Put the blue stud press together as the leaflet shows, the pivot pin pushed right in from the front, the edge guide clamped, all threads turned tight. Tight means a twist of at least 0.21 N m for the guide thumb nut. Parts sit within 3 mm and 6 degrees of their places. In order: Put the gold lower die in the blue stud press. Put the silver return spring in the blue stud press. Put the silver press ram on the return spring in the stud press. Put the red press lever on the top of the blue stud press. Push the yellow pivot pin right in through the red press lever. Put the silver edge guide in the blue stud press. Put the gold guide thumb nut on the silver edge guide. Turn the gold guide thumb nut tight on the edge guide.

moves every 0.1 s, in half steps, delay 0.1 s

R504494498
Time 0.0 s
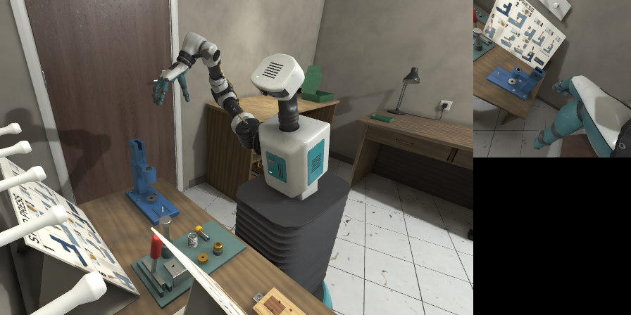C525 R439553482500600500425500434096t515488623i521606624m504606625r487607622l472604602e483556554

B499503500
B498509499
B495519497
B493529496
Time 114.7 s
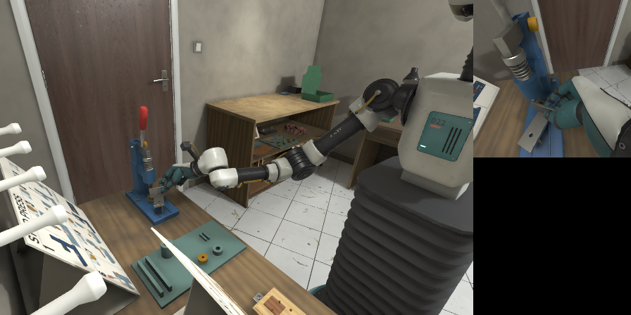C525 R439618432438570465455505589000t517538624i524553625m503550624r490543556l478542551e558594447

Rt498528487m500491496
R504496500502492504500m499492496
R502496500506486508500
R502496502510480512500
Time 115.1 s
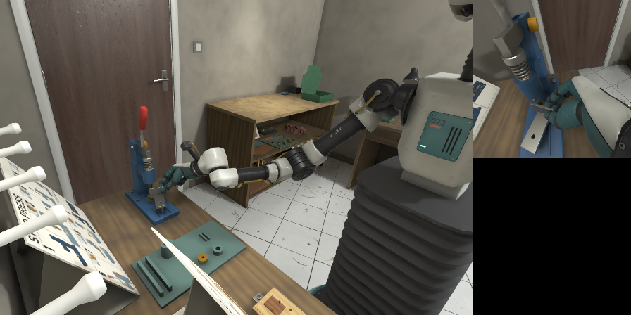C525 R439618432438570464454504589000t516538624i524552625m507552625r490543556l478542551e558594448

R502494500510478514500i497490495m498488494
R504496500508480512500
R504498500506484508500
Rt502527487m498486493
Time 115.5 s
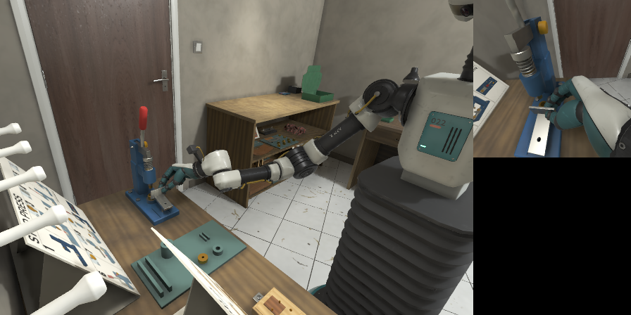C525 R439618432438567460442494581000t513539624i522552624m507554626r490543556l478542551e561595453

hold
R502496500500500502500
Rt503527488m500485492
hold
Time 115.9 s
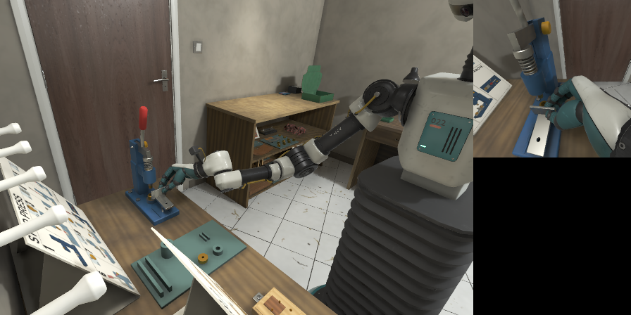C525 R439618432438567459439492579000t513539624i522552624m504554626r490543556l478542551e562595454

hold
R504494498496508498500
R502494498492518496500
R502492496490526494500
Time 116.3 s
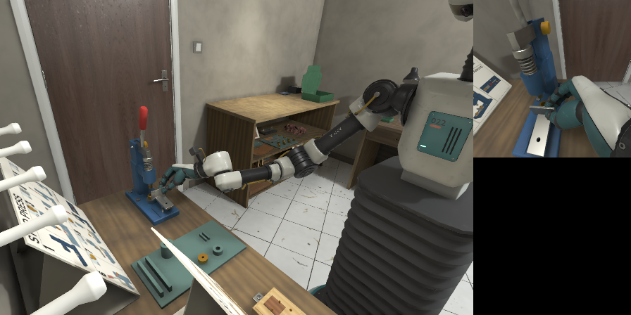C525 R439619432437567460440492580000t513539624i522552624m507554626r490543556l478542551e562595453

R502492496490528494500
R502494496490524494500
R502494500492518496500
R502494500496510498500
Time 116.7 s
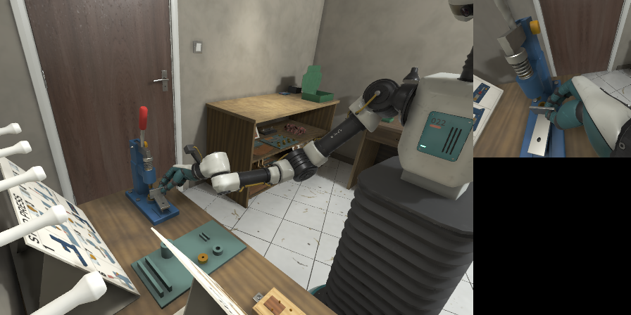C525 R438618432434567466455500589000t513539624i522552624m507554626r490543556l478542551e559595447

R504494500498504498500
hold
hold
hold
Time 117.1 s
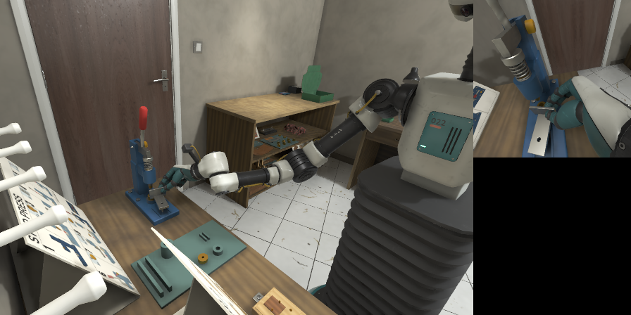C525 R438618432433567468459503591000t513539624i522552624m507554626r490543556l478542551e559595445

Rt504527488
hold
R502494500
hold
R502494500
hold
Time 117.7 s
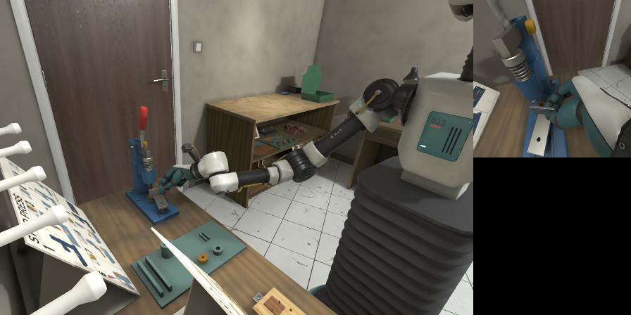C525 R438618432433567468459503591000t514539624i522552624m507554626r490543556l478542551e558595445

hold
R504496502496500500500
R504500502492500500500
R504502502t504527487i499490496m498485491
R504504500496500500500
R504506498
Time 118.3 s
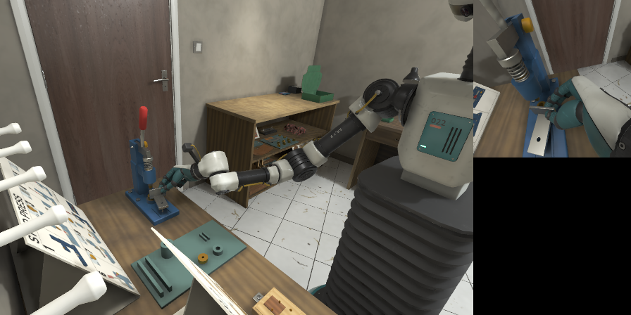C525 R438619432433566466459506591000t514539624i522552624m507554626r490543556l478542551e559595446

R504508498
R500510500500496500500
R498510502500494500500
R500504500500494500500
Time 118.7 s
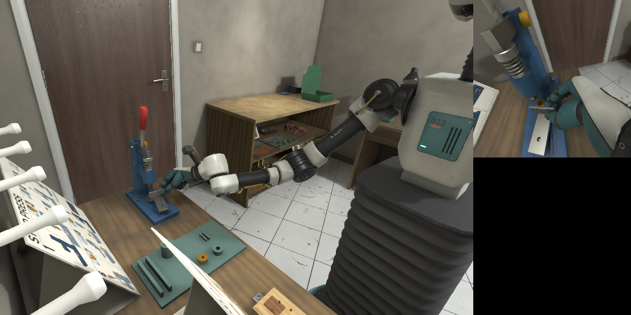C525 R438622432433566465458507591000t515539624i524552625m509554625r490543556l478542551e559595446

hold
hold
Rt504527487m496485492
hold
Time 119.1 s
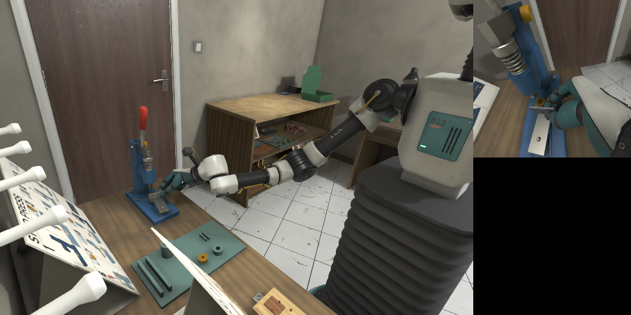C525 R438623432435566463456507590000t515539624i524552625m509554625r490543556l478542551e559595446

R500496500498496500500
R496498500498486500500
R492500500496478498500t506527487m499484491
R490500500496474498500
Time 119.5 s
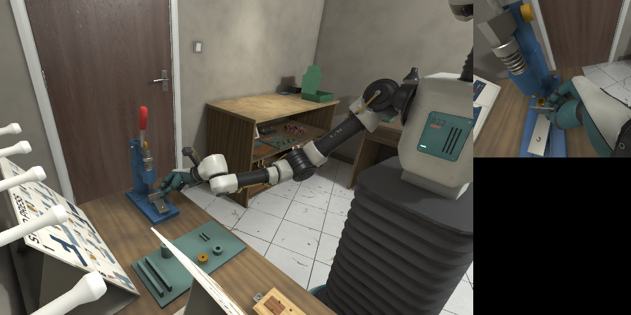C525 R437623432436566460453507588000t514539624i524552625m505554626r490543556l478542551e559595447

R490500498498478500500
R494500498500482500500
R498502498500490500500
R502502500
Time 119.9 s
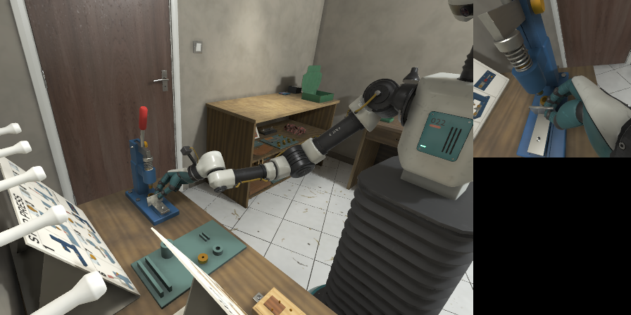C525 R435625431444566450440509579000t515539624i524552625m509553625r490543556l478542551e557593450

R504504500
R504500500
hold
hold
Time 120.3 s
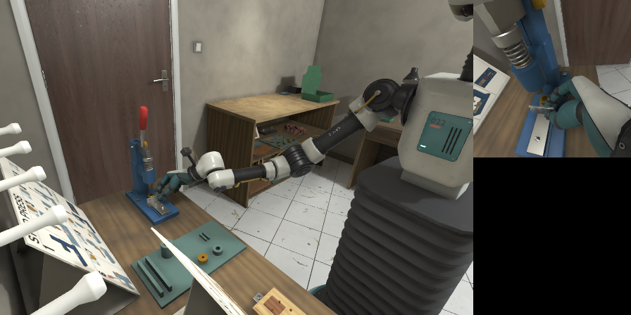C525 R435626431445566449438509578000t515539624i524552625m509553625r490543556l478542551e557593451

hold
hold
R504496498
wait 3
R504496500t503514495i499495498m497491496
R506496500t499500500i500499500m500499500
